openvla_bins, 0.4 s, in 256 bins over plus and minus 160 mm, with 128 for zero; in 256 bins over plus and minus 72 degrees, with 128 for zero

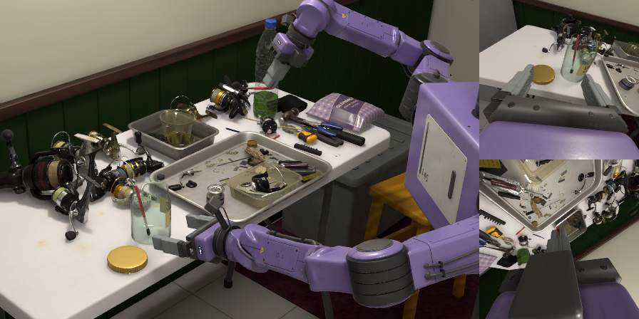R 77 -193 1973, -50 74 45, -76 -13 -63, 4. L -131 148 1634, -79 -9 61, 60 -35 72, 94. Camera 998, 4 -88 -47

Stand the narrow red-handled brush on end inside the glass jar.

81 145 70 100 139 125 0 128 128 128 128 128 128 255
